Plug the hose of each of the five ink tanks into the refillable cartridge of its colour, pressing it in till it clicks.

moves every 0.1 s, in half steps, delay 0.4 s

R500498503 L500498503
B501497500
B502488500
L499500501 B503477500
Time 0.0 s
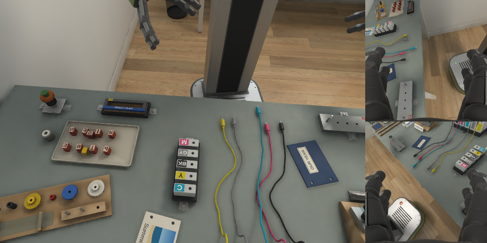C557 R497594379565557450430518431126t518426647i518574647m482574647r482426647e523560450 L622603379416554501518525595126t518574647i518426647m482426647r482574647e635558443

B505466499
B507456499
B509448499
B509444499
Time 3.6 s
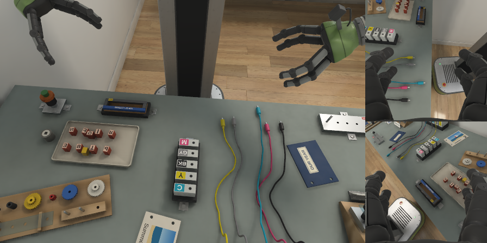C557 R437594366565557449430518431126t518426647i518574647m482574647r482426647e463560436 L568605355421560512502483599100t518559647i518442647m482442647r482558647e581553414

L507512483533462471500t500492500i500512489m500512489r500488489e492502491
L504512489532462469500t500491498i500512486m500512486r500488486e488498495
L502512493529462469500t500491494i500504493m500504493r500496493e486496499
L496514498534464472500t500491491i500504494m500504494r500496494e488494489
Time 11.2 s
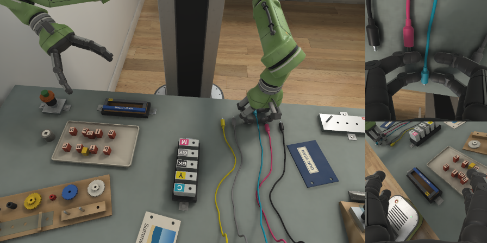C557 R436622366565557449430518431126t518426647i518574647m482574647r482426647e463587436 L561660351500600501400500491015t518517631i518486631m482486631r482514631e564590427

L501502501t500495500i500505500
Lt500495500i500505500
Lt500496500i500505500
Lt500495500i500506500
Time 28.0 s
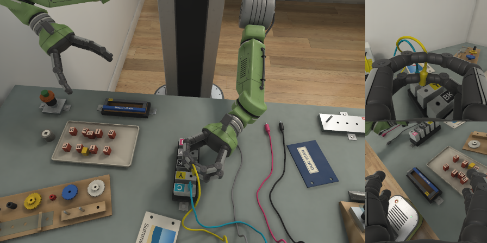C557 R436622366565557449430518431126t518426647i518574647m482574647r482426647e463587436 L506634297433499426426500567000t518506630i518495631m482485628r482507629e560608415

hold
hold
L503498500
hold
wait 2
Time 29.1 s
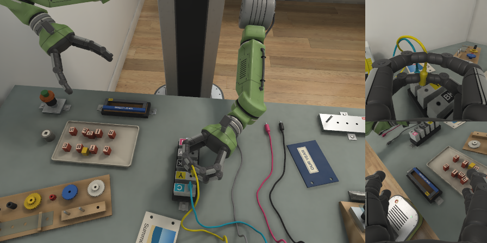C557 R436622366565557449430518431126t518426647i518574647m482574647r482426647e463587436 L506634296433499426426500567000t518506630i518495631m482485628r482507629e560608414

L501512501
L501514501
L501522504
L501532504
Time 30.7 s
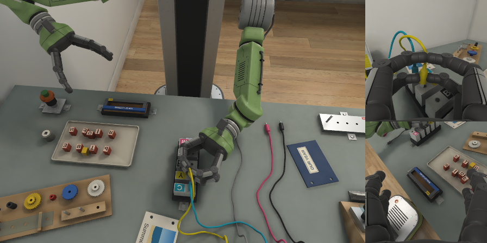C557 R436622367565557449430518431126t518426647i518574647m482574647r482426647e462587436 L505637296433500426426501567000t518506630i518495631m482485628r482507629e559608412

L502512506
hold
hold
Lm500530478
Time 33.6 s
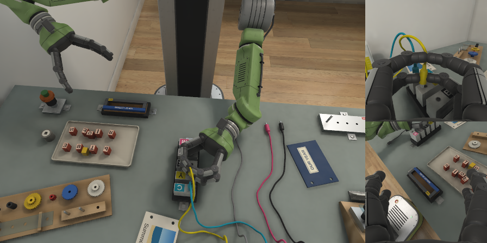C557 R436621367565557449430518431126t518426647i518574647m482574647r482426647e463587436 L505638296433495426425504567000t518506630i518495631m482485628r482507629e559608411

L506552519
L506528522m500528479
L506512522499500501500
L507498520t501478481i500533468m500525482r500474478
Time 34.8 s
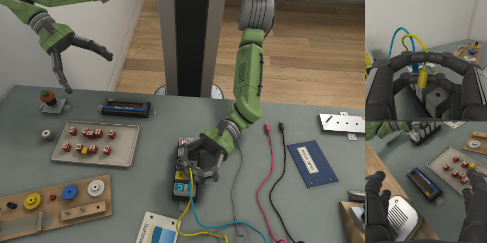C557 R436621366565557449430518431126t518426647i518574647m482574647r482426647e463587436 L505639297433497426426503567000t519506631i518495631m482490628r482500628e559609412

hold
L507498507
L512492511497502503500
L523482523501506504500
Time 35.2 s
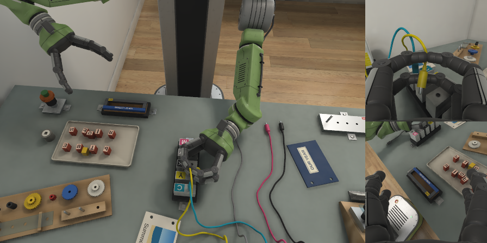C557 R436621366565557449430518431126t518426647i518574647m482574647r482426647e463587436 L505639297433497426426502567000t519506631i518495631m482490628r482500628e559609412

L532476533507514505500t500478481i500532470m500525481r500476477
L536482540518518503500t500481485i500529476m500520486r500480483
L536490543531520499500t500484488i500526480m500517489r500483486
L533496543539518492500t500482485i500528476m500520486r500480483
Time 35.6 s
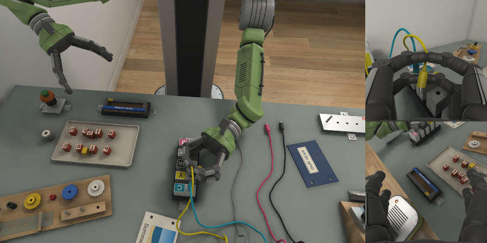C557 R436622366565557449430518431126t518426647i518574647m482574647r482426647e463587436 L508638299432497427427501568000t519506631i518495631m482490628r482500628e561610415

L530502540543514488500t500479483i500531473m500523484r500477480
L526506536545508484500t500477480i500533468m500525480r500475476
L522506534545504481500t500476479i500534466m500527479r500474475
L521508532542498478500
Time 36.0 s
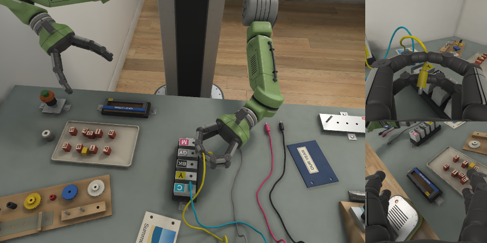C557 R436621366565557449430518431126t518426647i518574647m482574647r482426647e463587436 L515636308423512438437487576000t519507632i518495632m482490628r482500628e564609422

L519508531541494477500
L517510531541490477500
L515510529538486477500
L514512528537484475500
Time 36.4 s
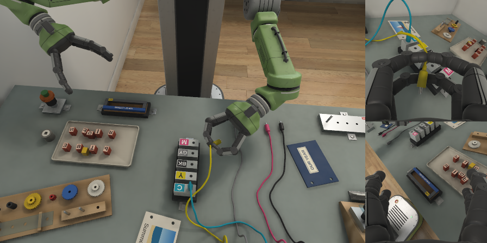C557 R436622366565557449430518431126t518426647i518574647m482574647r482426647e463587436 L520638316425541448436471571000t519506632i518495632m482490628r482500628e565605425

L511514528536482474500
L511516528534478472500
L510516526533476474500
L510520526530476473500
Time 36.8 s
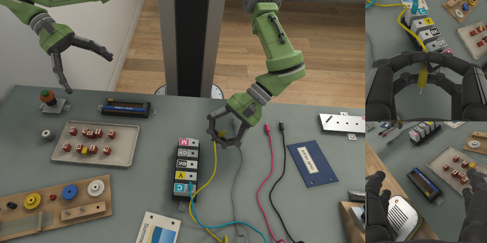C557 R436622366565557449430518431126t518426647i518574647m482574647r482426647e463587436 L524642322439567457424465554000t519506632i518495632m482490628r482500628e564601426

L511522525529476472500
L508524525529476469500t500478481i500533469m500525481r500475477
L507526523527478468500m500526480r500475476
L506530522526482469500t500477479i500534466m500527478r500474474
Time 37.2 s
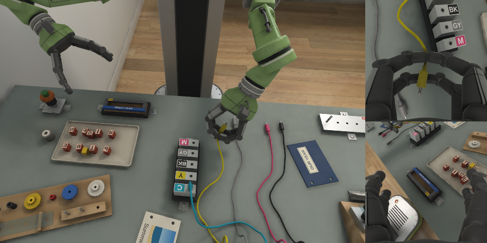C557 R436622366565557449430518431126t518426647i518574647m482574647r482426647e463587436 L527646328461586467410471532000t519506631i518495632m482490628r482500628e562597425

L504532520527484473500
L502528517524490479500t500478482i500533470m500524482r500476478
L499522511521496484500t500480484i500530474m500522485r500478481
L501514507516498491500
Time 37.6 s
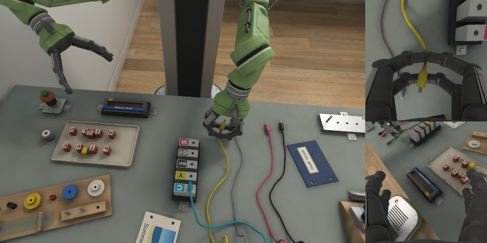C557 R436622366565557449430518431126t518426647i518574647m482574647r482426647e463587436 L529653333487597482401489512000t519506631i518495632m482490628r482500628e558594419

L501508504510500496500t500484487i500526480m500517489r500483486
Lt500487491i500521486m500512494r500488492
hold
Li500521485r500488491
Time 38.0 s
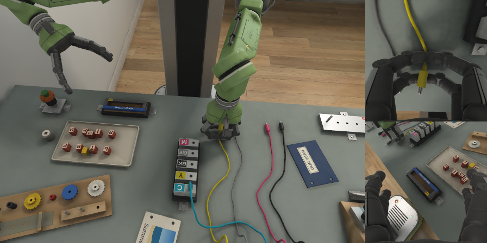C557 R436622366565557449430518431126t518426647i518574647m482574647r482426647e463587436 L530658336500600498400500506000t519506632i518495632m482490628r482500628e554590411

Lm500512493r500487491
Lr500488491
Lt500494493i500512490m500506496r500496495
Lt500507497i500494496m500494500r500512500
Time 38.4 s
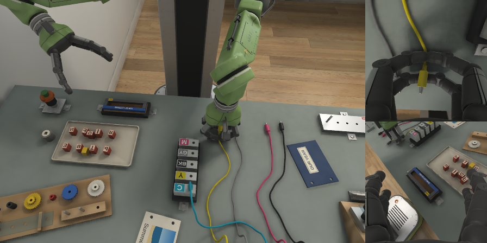C557 R436622366565557449430518431126t518426647i518574647m482574647r482426647e463587436 L530659336500600499400500506000t519507632i518495633m482490628r482501629e553590410

Lt500517498i500481497m500486502r500523501
Lt500517500i500479499m500485503r500522503
Lt500513501r500516502
Lt500505500i500492501
Li500498500
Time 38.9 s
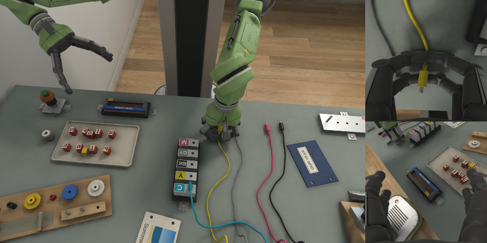C557 R436622366565557449430518431126t518426647i518574647m482574647r482426647e463587436 L530659336500600499400500506001t519510630i518494630m482489628r482505628e553590410

Lt500499500
hold
hold
hold
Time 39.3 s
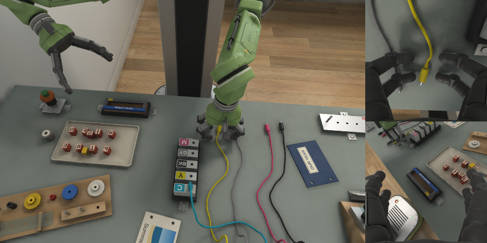C557 R436622366565557449430518431126t518426647i518574647m482574647r482426647e463587436 L530659336500600499400500506035t519526631i518475631m482476631r482524631e553590410

hold
hold
hold
L501500501500512500500
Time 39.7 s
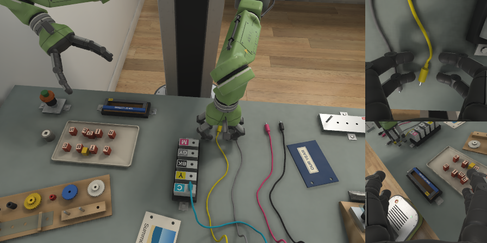C557 R436622366565557449430518431126t518426647i518574647m482574647r482426647e463587436 L530659336500600499400500506034t519525631i518475630m482475631r482525631e553590410

L500502500500526500500
L500502500500532500500
L500502500500532500500
L500500500500526500500
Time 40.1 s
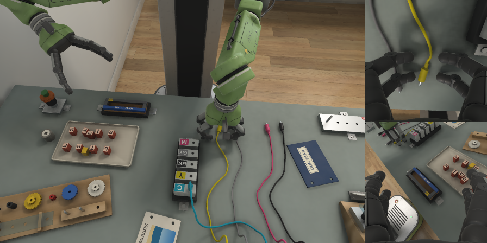C557 R436622366565557449430518431126t518426647i518574647m482574647r482426647e463587436 L530659336500600499400500507034t519525631i518475630m482475631r482525631e553590410

L500500500500518500500
hold
L500500503500502500500
hold
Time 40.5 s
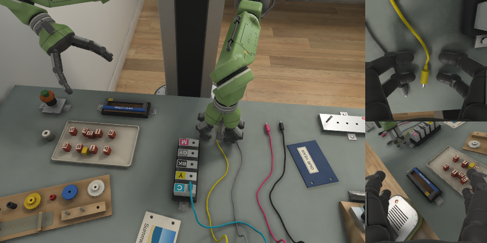C557 R436622366565557449430518431126t518426647i518574647m482574647r482426647e463587436 L529659336500600500405500530034t519525631i518475630m482475631r482525631e553591409

hold
Lt500497500i500503500m500503500r500497500
L504500502t500495500i500505500m500505500r500495500
Lr500495500
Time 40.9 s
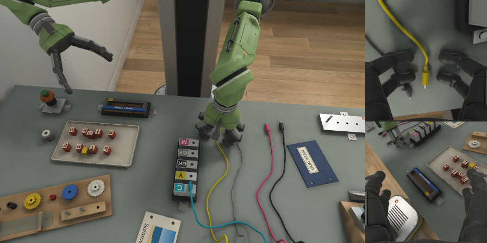C557 R436622366565557449430518431126t518426647i518574647m482574647r482426647e463587436 L529659335500600500407500536034t519525631i518475630m482475631r482525631e553591409

Lt500497500i500505500m500505500r500495500
L501500501t500498500i500505500m500505500r500495500
Lt500498500i500505500m500505500r500495500
Lt500497500i500505500m500505500r500495500
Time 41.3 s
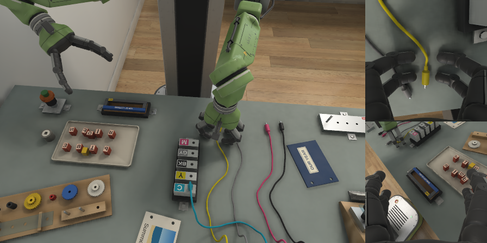C557 R436622366565557449430518431126t518426647i518574647m482574647r482426647e463587436 L529660335500600500406500535026t519521631i518478630m482479631r482521631e553591409

Lt500497500i500505500m500505500r500495500
Lt500496500i500505500m500505500r500495500
Lt500496500i500505500m500505500r500495500
Lt500496500i500505500m500500499r500500499
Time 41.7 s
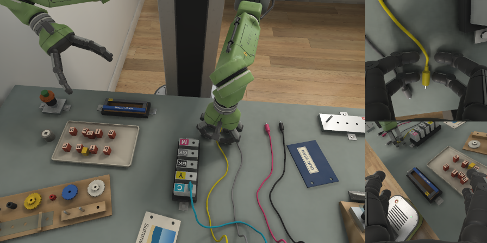C557 R436622366565557449430518431126t518426647i518574647m482574647r482426647e463587436 L529660335500600500406500535018t519518631i518484630m482484631r482516631e553591409

Lt500496499i500505500m500500499r500500499
L501500501t500496499i500505500
Lt500496500i500505500
Lt500496500i500505500
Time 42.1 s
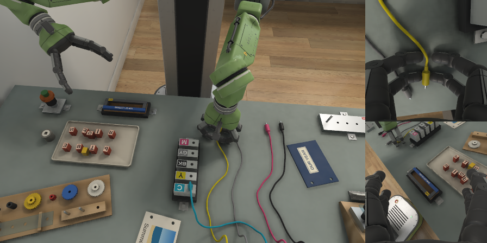C557 R436622366565557449430518431126t518426647i518574647m482574647r482426647e463587436 L529660335500600500406500535008t519513631i518489631m482487631r482513631e553591409

Lt500496500i500505500
Lt500495499i500506499
Lt500496497i500508495m500506497r500494497
Lt500487490i500520484m500519488r500480488
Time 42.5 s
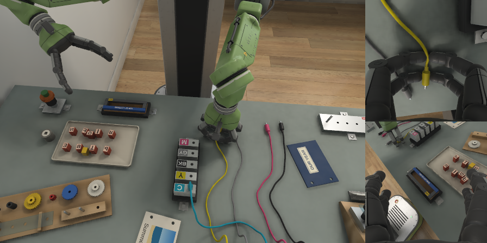C557 R436622366565557449430518431126t518426647i518574647m482574647r482426647e463587436 L529660335500600500406500535001t519510631i518493632m482487631r482514631e553591409

Lt500479482i500530472m500529477r500471477
L501494501496502501500t500478481i500531469m500531474r500469474
L501488501491502502500t500481484i500529473m500530476r500470475
L500478503487500506500m500529477r500470476
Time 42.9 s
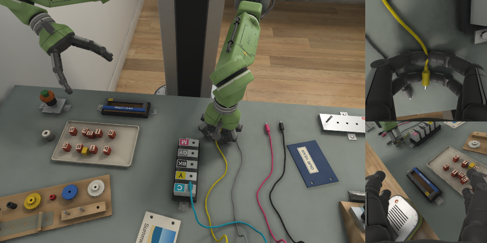C557 R436622366565557449430518431126t518426647i518574647m482574647r482426647e463587436 L530660335500600500406500535000t519508631i518495631m482488630r482512630e553591409

L500468503481502512500t499481485m500529478
L500456497475506520500
L496448493473510527500
L495446488471516531500
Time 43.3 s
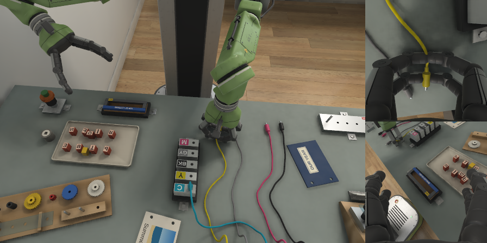C557 R436622366565557449430518431126t518426647i518574647m482574647r482426647e463587436 L529657335498600494407500536000t520506629i518497629m482490628r482512629e554592413

L493450483471520534500
L491456478471522534500
L490462477473522532500
L490466477473522532500
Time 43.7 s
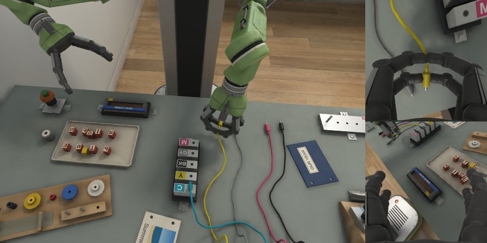C557 R436622366565557449430518431126t518426647i518574647m482574647r482426647e463587436 L528647333479595475411491544000t519506629i518497629m482490628r482512629e559594423

L489468475470522532500
L487474474467520532500t500480484
L486476472465518533500
L485478471465514533500
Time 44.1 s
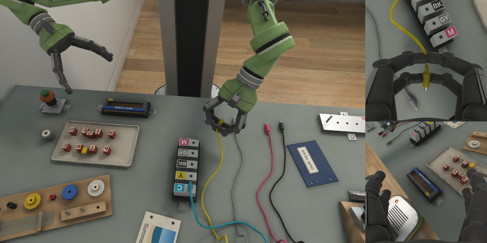C557 R436622366565557449430518431126t518426647i518574647m482574647r482426647e462587436 L525638327452579463423482561000t519506629i518497629m482490628r482512629e563597427

L482480471464512532500
L481482469463508530500
L479486465461502532500
L477488462460494530500
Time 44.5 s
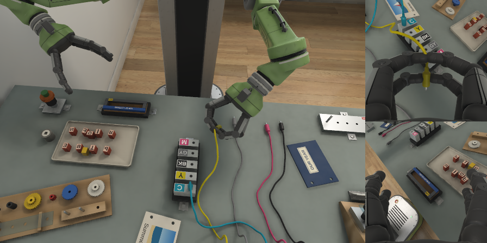C557 R436622366565557449430518431126t518426647i518574647m482574647r482426647e463587436 L521632321430554454436482575000t519506629i518497629m482490628r482512629e565601427

L473492457460490527500
L469498453463482522500
L466506450466476516500
L466518455478476509500
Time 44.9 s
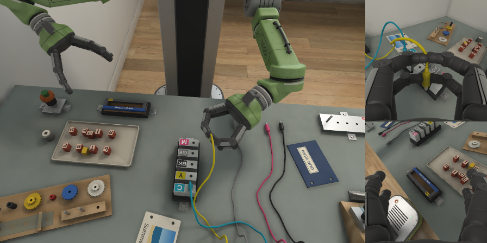C557 R436622366565557449430518431126t518426647i518574647m482574647r482426647e463587436 L516628312420522444441490580000t519506629i518497629m482490628r482512629e565605424

L468528461489478502500
L477528475496486498500
L486522491501494499500
L494510500
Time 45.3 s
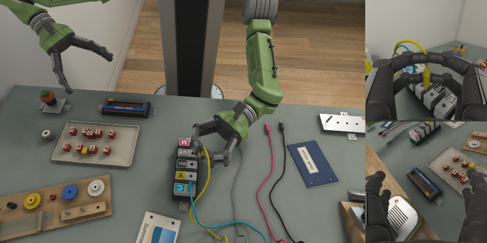C557 R436622366565557449430518431126t518426647i518574647m482574647r482426647e463587436 L509629301428499430430500572000t519506629i518497629m482490628r482512629e562609418

L499500501
hold
hold
L496504498
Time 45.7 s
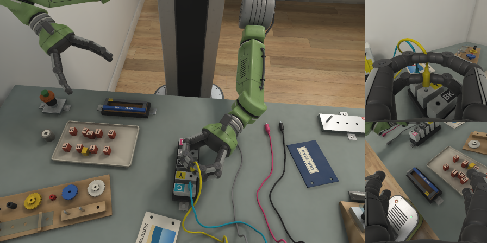C557 R436622366565557449430518431126t518426647i518574647m482574647r482426647e463587436 L506633297433498426426501567000t519506629i518497629m482490628r482512629e560609415

L493508495
L493508495
L496504496
L499508499
L500506500
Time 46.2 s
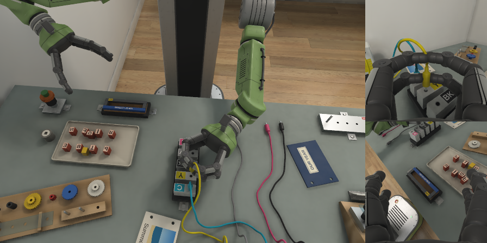C557 R436622366565557449430518431126t518426647i518574647m482574647r482426647e463587436 L506634296433498426426501567000t519506629i518497629m482490628r482512629e559608414

L500506503
L500506503
hold
hold
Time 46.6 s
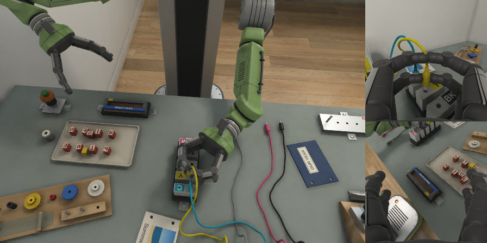C557 R436622366565557449430518431126t518426647i518574647m482574647r482426647e463587436 L505636295433498426426501567000t519506629i518497629m482490628r482512629e559608412

L501504504
L502508506
L504508507
L507506507m500529477
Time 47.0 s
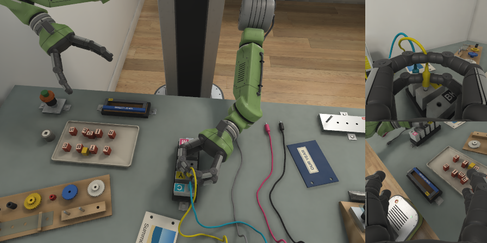C557 R436622366565557449430518431126t518426647i518574647m482574647r482426647e463587436 L504637295433498426426501567000t519506629i518497629m482490628r482511629e559608411

L508506509
L506506510
L506508510
L508508512
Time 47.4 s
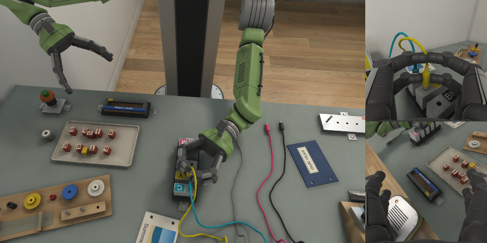C557 R436622366565557449430518431126t518426647i518574647m482574647r482426647e463587436 L505637295433498426426501567000t519506629i518497629m482490628r482511629e559608412

hold
Lt499480484m500530476r500470475
hold
hold
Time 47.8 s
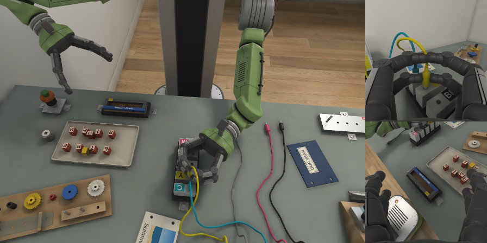C557 R436622366565557449430518431126t518426647i518574647m482574647r482426647e463587436 L505637296433498426426501567000t519506629i518497629m482490629r482511629e559608412

L508510509
L508512509
L506516510m500530475
L506522510
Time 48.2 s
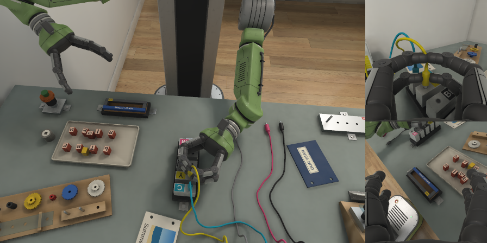C557 R436622366565557449430518431126t518426647i518574647m482574647r482426647e463587436 L505637296433497426426501567000t519506629i518497629m482489629r482511629e559609413

L508530509
L508538509
L505544509
L506552510
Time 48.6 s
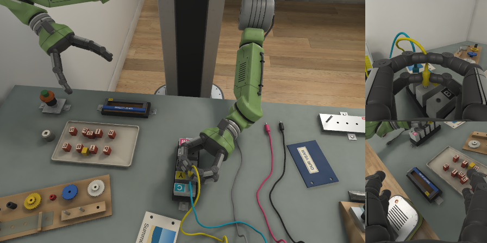C557 R436622366565557449430518431126t518426647i518574647m482574647r482426647e463587436 L505637296433497426426501567000t519506629i518497629m482489629r482511630e559608412

L506554510r500469475
L506554510
L506538510
L506524510
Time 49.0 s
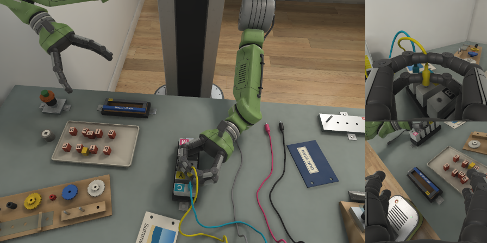C557 R436621367565557449430518431126t518426647i518574647m482574647r482426647e463587436 L505638296433495426426502567000t519506629i518497629m482490629r482511630e559608409

L505512509
L505504509
L505502509
hold
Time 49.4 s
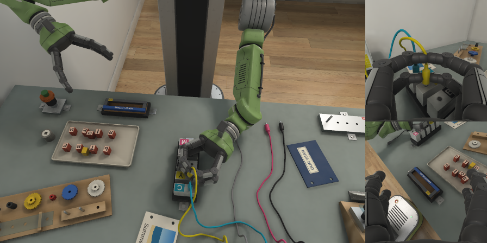C557 R436621367565557449430518431126t518426647i518574647m482574647r482426647e463587436 L505638296433497426426502567000t519506629i518497629m482490629r482511630e559608410

L504506507
L504508507
hold
hold
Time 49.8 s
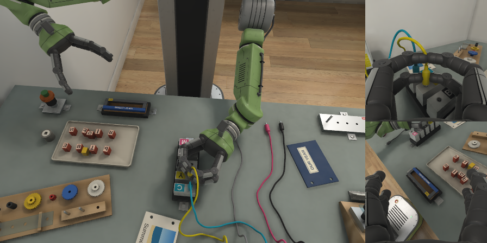C557 R436622366565557449430518431126t518426647i518574647m482574647r482426647e462587436 L505638296433498426426501567000t519506629i518497629m482489629r482511630e559609412

L505508509
L506508510
L508508512
L509508513r500469474
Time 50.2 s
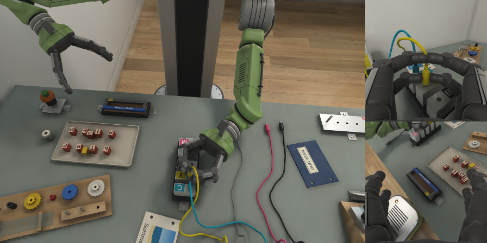C557 R436622366565557449430518431126t518426647i518574647m482574647r482426647e463587436 L505638296433498426426501567000t519506629i518497629m482489629r482511630e559608412

L511510512
L511512512
hold
Lr500469473
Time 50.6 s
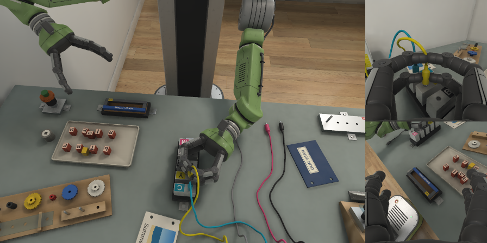C557 R436622366565557449430518431126t518426647i518574647m482574647r482426647e463587436 L505638296433497426426501567000t519506629i518497629m482489630r482511630e559609413

Lm500531473
hold
L506512510
L505514509
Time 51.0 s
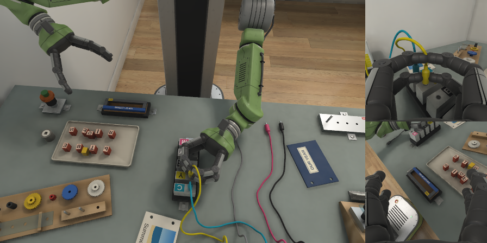C557 R436622366565557449430518431126t518426647i518574647m482574647r482426647e463587436 L506638296433497426426501567000t519506629i518497629m482489630r482511631e560609413

L505518509
L505526509504500499500
L505534509506500498500
L506544510
L506552510507500499500
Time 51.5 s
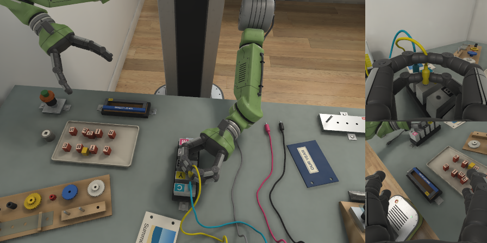C557 R436622366565557449430518431126t518426647i518574647m482574647r482426647e463587436 L506638296433497426426501567000t519506629i518497629m482489630r482511631e559609412

L508558512510500499500
L508562512
L508560512
Li500530472
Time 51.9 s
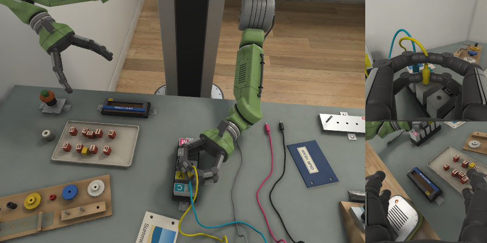C557 R436621367565557449430518431126t518426647i518574647m482574647r482426647e463587436 L505639296433496426426501567000t519506629i518497629m482489630r482511630e559608410

L506544510
L505526512
L504512510
L504502507
